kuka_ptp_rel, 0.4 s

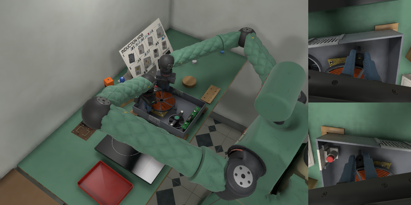R joints 87 47 -92 112 -95 86 129, 718 -176 61, 0 0 -100, -89 -45 0, 18. L joints 113 23 -125 110 -77 60 152, 697 9 61, 0 0 -100, 97 -24 0, 18. Torso joints 586. Base. Camera 1 787 1289, 42 -51 -75, -76 -64 0

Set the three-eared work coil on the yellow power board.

R: PTP_REL {A1 -0.31, A2 -0.10, A3 -0.11, A4 -0.04, A5 -0.32, A6 -0.23, A7 0.09}
R: GRIP(0.0)
L: PTP_REL {A1 -0.25, A2 0.00, A3 -0.31, A4 0.09, A5 -0.42, A6 -0.28, A7 0.58}
L: GRIP(0.0)
